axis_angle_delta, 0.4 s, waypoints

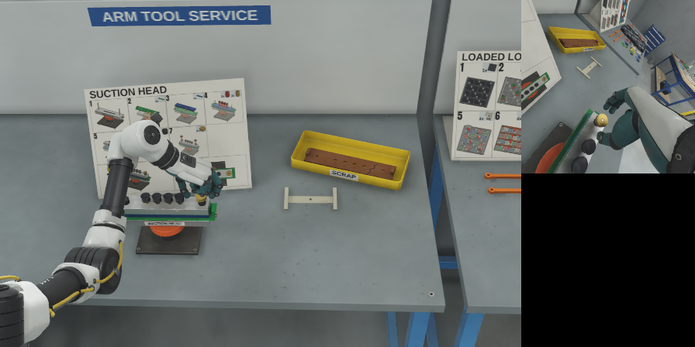R 565 -433 165, -1 0 -100, 8 -100 0, 44, tips 14 17 125, 24 76 126, 7 76 125, -10 41 61, -21 39 56. Base. Camera -595 -686 1379, 71 6 -70, 4 -100 -5

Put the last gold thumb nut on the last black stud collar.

position: -2.5 4.7 3.4; rotation: 0.00 0.00 1.00 19.9; gripper: 4.2; thumb: 0.1 0.1 0.0; index: 0.0 0.0 0.0; middle: 0.0 0.0 0.0; ring: 0.0 0.0 0.3; little: 0.0 0.0 0.3
base: 0.0 0.0 0.0
